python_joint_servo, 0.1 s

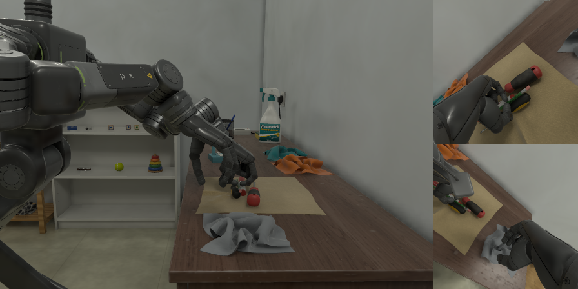R joints 68 66 -72 124 47 -71 60, 454 -258 903, 0 0 -100, 100 2 0, 27, tips 15 26 125, 21 68 125, 4 68 126, -13 68 121, -28 70 109. L joints 55 5 -65 83 17 -84 60, 535 -51 819, 0 0 -100, -100 4 0, 0, tips 19 -36 107, 20 -54 108, 6 -45 62, -10 -43 56, -22 -42 51. Torso joints 276. Base. Camera 429 -964 1108, 5 98 -18, 100 -4 1
right.servo_j([1.182, 1.153, -1.253, 2.166, 0.825, -1.240, 1.047])
right.gripper.move(0.027)
right.move_thumb(0.015, 0.026, 0.125)
right.move_index(0.021, 0.068, 0.125)
right.move_middle(0.004, 0.068, 0.126)
right.move_ring(-0.013, 0.068, 0.121)
right.move_little(-0.028, 0.070, 0.109)
left.servo_j([0.968, 0.088, -1.126, 1.456, 0.297, -1.472, 1.054])
left.gripper.move(0.000)
left.move_thumb(0.019, -0.036, 0.107)
left.move_index(0.020, -0.054, 0.108)
left.move_middle(0.006, -0.045, 0.062)
left.move_ring(-0.010, -0.043, 0.056)
left.move_little(-0.022, -0.042, 0.051)
torso.move(0.276)
base.move(0.000, 0.000, 0.000)

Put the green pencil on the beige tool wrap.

right.gripper.move(0.028)
left.gripper.move(0.004)
left.move_thumb(0.018, -0.031, 0.107)
left.move_index(0.019, -0.060, 0.108)
left.move_middle(0.006, -0.044, 0.064)
left.move_ring(-0.011, -0.043, 0.058)
left.move_little(-0.022, -0.041, 0.052)
